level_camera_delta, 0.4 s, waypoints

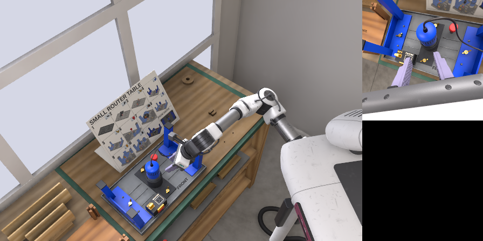R -87 1163 707, -57 82 8, 23 7 97, 45. Base. Camera 1392, -3 78 62, 100 4 0

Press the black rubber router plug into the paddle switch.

R582475589537465489500 B500500500
